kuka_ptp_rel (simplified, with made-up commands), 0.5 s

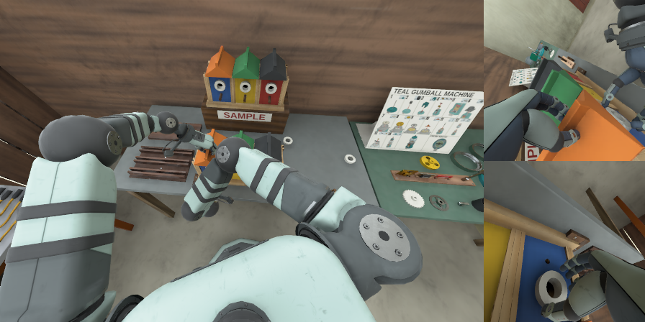R joints 84 -22 43 89 83 56 -88, 479 -10 877, 88 -48 -6, 27 58 -77, 54, tips 10 7 105, 19 74 106, 2 73 106, -11 56 101. L joints 113 -12 0 66 -55 -32 -71, 521 -30 978, 16 -9 -98, 43 90 -1, 16, tips 11 -25 104, 19 -55 105, 5 -53 104, -9 -35 50. Torso joints 799. Base. Camera 114 -23 1519, 50 -19 -85, -35 -94 0

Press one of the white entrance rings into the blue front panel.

R: PTP_REL {A1 -0.04, A2 -0.04, A3 0.04, A4 -0.06, A5 0.08, A6 0.00, A7 0.00}
R: GRIP(30.7)
R: SET_thumb({thumb_x 1.4, thumb_y 12.8, thumb_z 0.0})
R: SET_index({index_x -1.0, index_y -13.0, index_z 0.0})
R: SET_middle({middle_x 1.3, middle_y -9.4, middle_z 0.2})
L: PTP_REL {A1 0.05, A2 0.01, A3 -0.04, A4 0.12, A5 -0.03, A6 0.06, A7 -0.06}
L: GRIP(1.9)
